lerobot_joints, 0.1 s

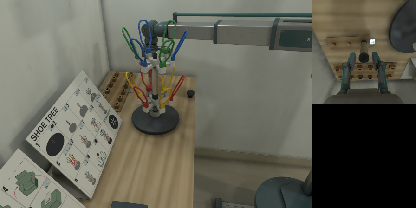R joints 20 83 193 193 0 -83 -20, 837 -290 135, 0 0 -100, 0 100 0, 46. Torso joints 705. Base. Camera 652 834 749, 12 -80 -59, -99 -14 -1
{"j1.pos": 20.2, "j2.pos": 83.0, "j3.pos": 192.8, "j4.pos": 192.9, "j5.pos": 0.0, "j6.pos": -83.1, "j7.pos": -20.3, "grip.pos": 48, "t1.pos": 705.2, "forward.pos": 0.0, "left.pos": 0.0, "turn_left.pos": 0.0}

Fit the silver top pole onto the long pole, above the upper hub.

{"j1.pos": 20.2, "j2.pos": 82.1, "j3.pos": 193.6, "j4.pos": 193.7, "j5.pos": 0.0, "j6.pos": -82.1, "j7.pos": -20.3, "grip.pos": 48, "t1.pos": 705.2, "forward.pos": 0.0, "left.pos": 0.0, "turn_left.pos": 0.0}
